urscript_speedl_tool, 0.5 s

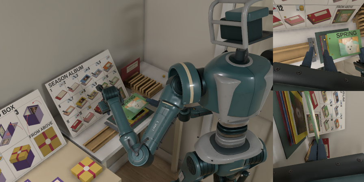R 61 1084 1296, -85 2 53, -8 -99 -8, 1. L -123 1026 1152, -5 88 47, 88 -18 43, 28. Base. Camera 1155, 0 62 79, 100 0 0

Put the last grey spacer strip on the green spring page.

speedl(in_tool([0.000, 0.000, 0.000, 0.00, 0.00, 0.00]), a=5) # right
rq_move(255) # right
speedl(in_tool([-0.039, -0.066, 0.035, 0.48, -0.02, -0.46]), a=5) # left
rq_move(191) # left
set_base([0.000, 0.000, 0.000])
